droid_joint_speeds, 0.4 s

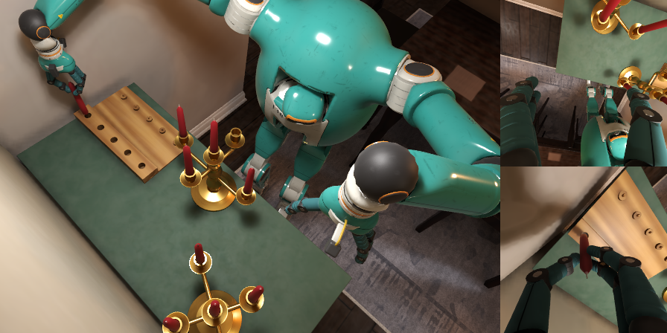R joints 102 101 -115 76 -66 68 41, 402 -626 171, -1 0 -100, -60 80 0, 6, tips 0 -12 145, 12 12 146, -12 10 146. L joints 114 63 -61 84 -73 114 -37, 489 208 441, 0 0 -100, 0 -100 0, 126, tips 0 75 145, 12 -74 147, -12 -74 147. Torso joints 458. Base. Camera 746 138 1014, -44 -17 -88, -52 85 10

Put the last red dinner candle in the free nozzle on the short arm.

[0.18, 0.24, 0.13, 0.53, -0.28, 0.17, 0.07, 1.00, 0.000, 0.000, 0.000, 0.000, 0.000, 0.000, 0.000, 0.000, 0.000, 0.00, 0.00, 0.00, 0.00, 0.00, 0.00, 0.00, 0.00, 0.000, 0.000, 0.000, 0.000, 0.000, 0.000, 0.000, 0.000, 0.000, 0.000, 0.000, 0.000, 0.000]
